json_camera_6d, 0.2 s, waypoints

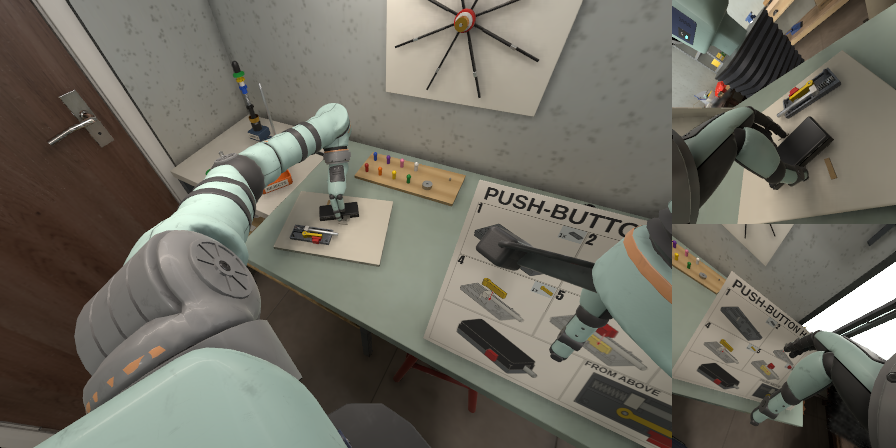R 224 77 260, 11 65 75, 77 -53 35, 81, tips 13 -10 103, 18 89 104, 3 90 105. L 6 -40 748, 11 65 75, -5 -75 66, 33, tips 13 -8 105, 13 -71 106, 5 -36 62. Camera 566, -11 -65 -75
{"right": {"position": [0.224, 0.077, 0.260], "rotation": [-0.628, -0.537, 0.563, 0.770, -0.535, 0.349], "gripper": 0.081, "thumb": [0.013, -0.010, 0.103], "index": [0.018, 0.089, 0.104], "middle": [0.003, 0.090, 0.105]}, "left": {"position": [0.006, -0.040, 0.748], "rotation": [-0.992, 0.111, 0.055, -0.048, -0.752, 0.657], "gripper": 0.033, "thumb": [0.013, -0.008, 0.105], "index": [0.013, -0.071, 0.106], "middle": [0.005, -0.036, 0.062]}}

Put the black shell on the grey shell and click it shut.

{"right": {"position": [0.224, 0.077, 0.260], "rotation": [-0.629, -0.538, 0.562, 0.769, -0.535, 0.348], "gripper": 0.081, "thumb": [0.013, -0.010, 0.103], "index": [0.018, 0.089, 0.104], "middle": [0.003, 0.090, 0.105]}, "left": {"position": [0.007, -0.039, 0.750], "rotation": [-0.992, 0.110, 0.054, -0.048, -0.752, 0.657], "gripper": 0.027, "thumb": [0.013, -0.013, 0.105], "index": [0.013, -0.068, 0.106], "middle": [0.005, -0.037, 0.062]}}
